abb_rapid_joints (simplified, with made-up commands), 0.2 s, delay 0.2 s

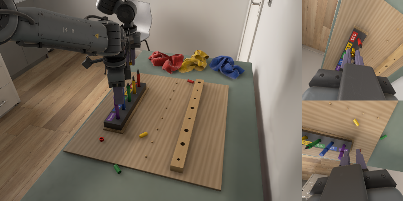R joints -5 50 -69 120 -30 -68 81, 96 -174 970, 0 0 -100, 41 -91 0, 22. L joints -44 13 -51 114 62 -60 94, 36 86 974, 0 0 -100, 96 27 0, 14. Torso joints 726. Base. Camera 397 -755 1426, -25 77 -59, 95 30 -1
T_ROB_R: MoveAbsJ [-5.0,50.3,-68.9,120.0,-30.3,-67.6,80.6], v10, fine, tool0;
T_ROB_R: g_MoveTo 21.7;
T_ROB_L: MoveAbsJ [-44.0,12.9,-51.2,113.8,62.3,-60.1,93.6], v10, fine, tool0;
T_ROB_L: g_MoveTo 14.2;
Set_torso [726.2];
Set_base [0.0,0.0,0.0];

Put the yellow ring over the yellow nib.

T_ROB_R: MoveAbsJ [-10.9,55.7,-58.4,109.5,-25.3,-51.7,100.9], v300, fine, tool0;
T_ROB_L: MoveAbsJ [-40.2,2.5,-53.3,110.8,77.7,-59.5,71.5], v300, fine, tool0;
T_ROB_L: g_MoveTo 0.0;
Set_base [-0.1,0.0,0.0];
